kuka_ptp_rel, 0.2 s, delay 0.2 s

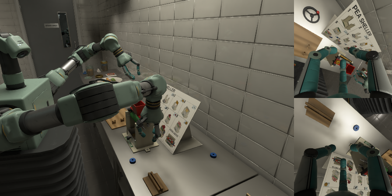R joints 112 22 -112 82 -87 89 99, 549 -83 169, -4 14 -99, -29 94 15, 44, tips 0 -30 146, 26 15 147, -25 16 146. L joints 131 62 -104 107 -111 93 15, 526 327 332, 53 -12 -84, 84 -1 54, 36, tips 0 26 147, 22 -13 147, -22 -13 146. Torso joints 393. Base. Camera 428 -771 618, 14 92 -37, 99 -16 -2

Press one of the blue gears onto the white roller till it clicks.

R: PTP_REL {A1 -2.02, A2 -2.52, A3 -1.17, A4 5.54, A5 -4.19, A6 -3.00, A7 5.61}
R: GRIP(43.3)
L: PTP_REL {A1 -0.10, A2 -0.06, A3 0.01, A4 -0.13, A5 0.01, A6 -0.09, A7 -0.02}
